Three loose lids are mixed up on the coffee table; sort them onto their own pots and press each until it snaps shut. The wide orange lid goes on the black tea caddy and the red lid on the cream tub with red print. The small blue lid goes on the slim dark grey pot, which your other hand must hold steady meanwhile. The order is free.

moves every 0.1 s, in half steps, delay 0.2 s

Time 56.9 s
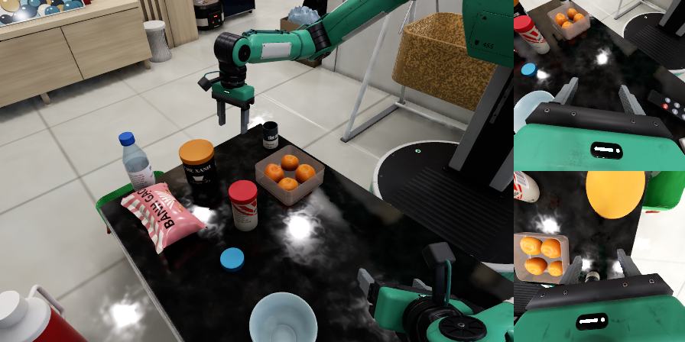C542 R486628441491599488417499556068e554596517 L555623318502564577598515485080e641582309

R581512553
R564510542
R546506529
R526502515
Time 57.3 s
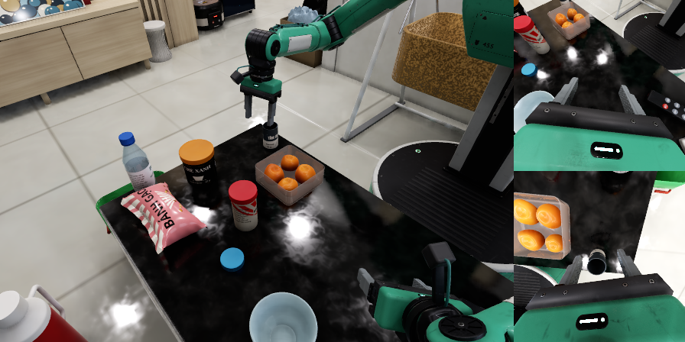C542 R504631453491599488417499556068e567595532 L555623318502564577598515485080e641582309

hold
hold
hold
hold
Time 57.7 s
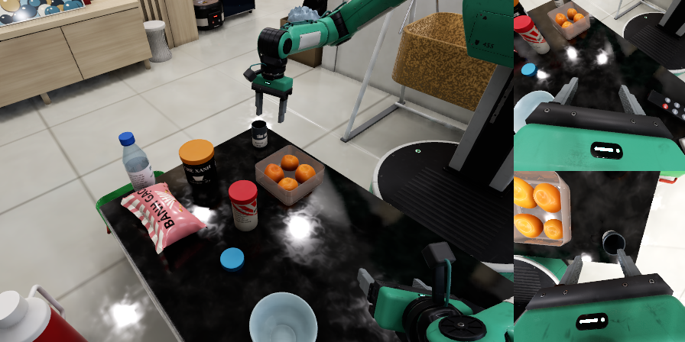C542 R508632456492599488417500556068e570594535 L555623318502564577598515485080e641582309

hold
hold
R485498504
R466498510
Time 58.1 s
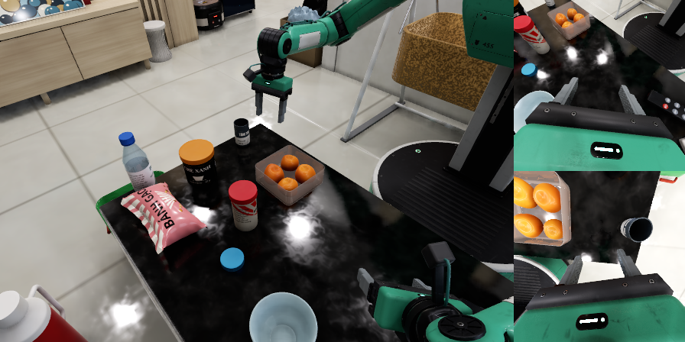C542 R508632456492599488417500556068e570594535 L555623318502564576598515485080e641582309

R448498515
R437498516
R433498518
R438496518
